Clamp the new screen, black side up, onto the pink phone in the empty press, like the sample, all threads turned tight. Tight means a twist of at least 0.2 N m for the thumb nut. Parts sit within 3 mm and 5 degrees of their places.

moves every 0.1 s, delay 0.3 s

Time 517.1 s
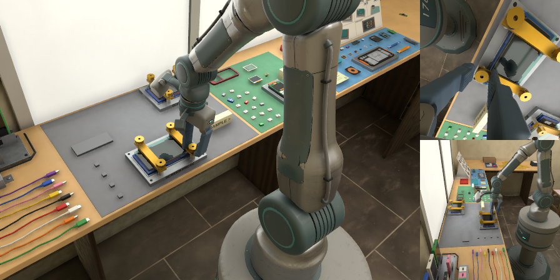C543 R500678431496600504422494562031e542544375

R503499491499441500500
R505499492499441500500
R506499493499441500500
R507499495500441500500
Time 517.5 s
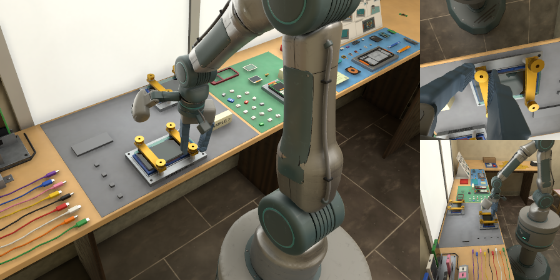C543 R499678427495600498405495469031e542544375

R508499496500441500500
R509499498500441500500
R509499500500442500500
R508499502500442499500
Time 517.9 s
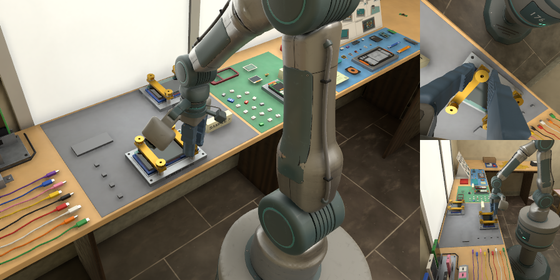C543 R501678424498600494465494407031e542544375

R507498503500441499500
R506499504500441500500
R506499506500442500500
R504499507500443499500
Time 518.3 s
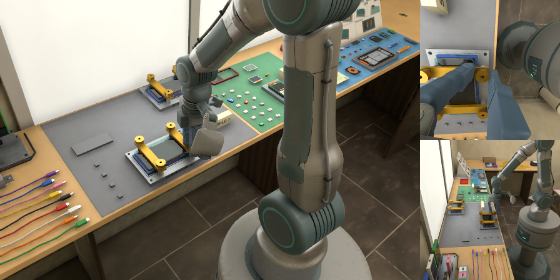C543 R505678424503600494540494409031e542544375

R501499506500449499500
R499499504501458500484
R499499502501475500500
hold
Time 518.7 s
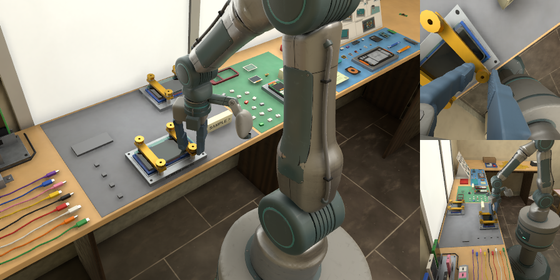C543 R507678428507600498598493483031e541544375

hold
R501498499500503500500
R501498498500513500500
R501498496500525500500
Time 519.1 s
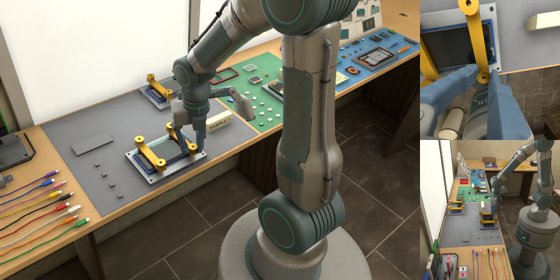C543 R506678429507600501597493524024e541545375

R501499494500535500490
R500499494500542500500
R499499495500540500500
R499499496500532500500
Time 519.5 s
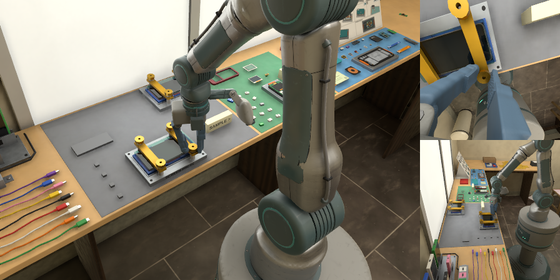C543 R506678429507600501599493511023e541545375

R499499497500518500500
R500499498500506500500
hold
hold
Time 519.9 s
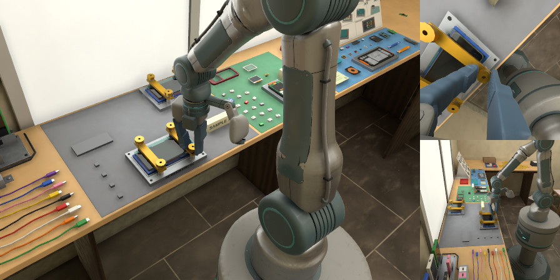C543 R506677427506600497588493452024e541545375

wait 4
R500499497500512500500
R499499496500526500500
R498499496500536500500
R497499496500541500500
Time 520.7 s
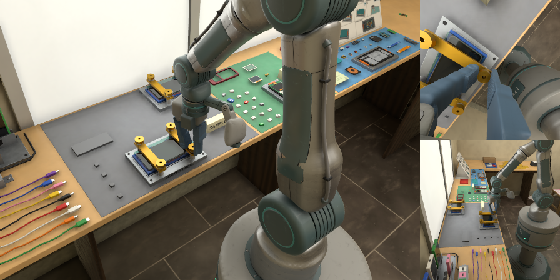C543 R506677426506600497585493447023e541545375

R496499497500540500490
R496500498500533500500
R498500498500519501500
R500500499500507501500
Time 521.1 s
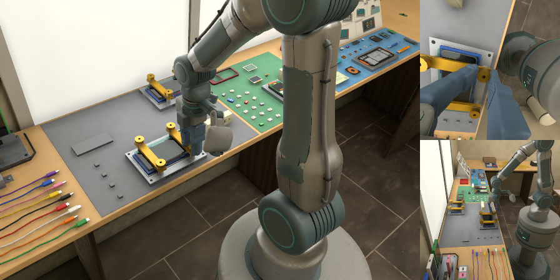C543 R505677425505600495558493419024e541544375

hold
hold
hold
R501499498500499500510
